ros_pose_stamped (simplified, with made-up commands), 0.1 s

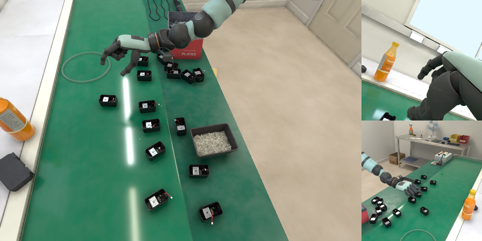R 420 -223 902, 62 -31 -72, 48 -57 66, 37, tips 15 11 125, 24 82 126, 5 44 74, -11 40 66, -27 38 60. Base. Camera 700 256 1331, -48 -33 -81, -63 78 5
pose: {position: {x: 0.4200, y: -0.2231, z: 0.9018}, orientation: {x: 0.853, y: 0.363, z: 0.240, w: 0.286}}
gripper: {position: 0.0369}
thumb: {thumb_x: 0.0150, thumb_y: 0.0108, thumb_z: 0.1246}
index: {index_x: 0.0236, index_y: 0.0817, index_z: 0.1255}
middle: {middle_x: 0.0050, middle_y: 0.0436, middle_z: 0.0739}
ring: {ring_x: -0.0113, ring_y: 0.0399, ring_z: 0.0658}
little: {little_x: -0.0271, little_y: 0.0377, little_z: 0.0599}
base: {forward: 0.0000, left: 0.0000, turn_left: 0.000}

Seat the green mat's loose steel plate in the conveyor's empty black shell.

pose: {position: {x: 0.4066, y: -0.2157, z: 0.9092}, orientation: {x: 0.825, y: 0.369, z: 0.266, w: 0.335}}
gripper: {position: 0.0370}
thumb: {thumb_x: 0.0150, thumb_y: 0.0103, thumb_z: 0.1245}
index: {index_x: 0.0237, index_y: 0.0820, index_z: 0.1255}
middle: {middle_x: 0.0050, middle_y: 0.0436, middle_z: 0.0740}
ring: {ring_x: -0.0115, ring_y: 0.0399, ring_z: 0.0659}
little: {little_x: -0.0271, little_y: 0.0377, little_z: 0.0600}
